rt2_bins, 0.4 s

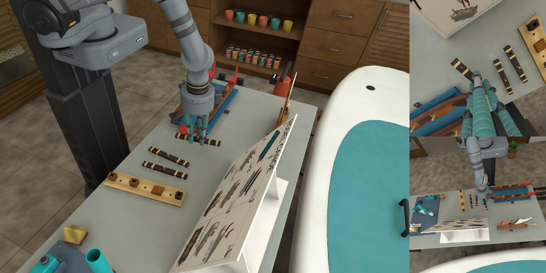R 471 -48 67, 0 0 -100, 20 -98 0, 27. Base. Camera 769 -628 685, -31 66 -68, 90 44 2

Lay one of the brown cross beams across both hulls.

0 106 171 168 129 128 117 255 128 128 128
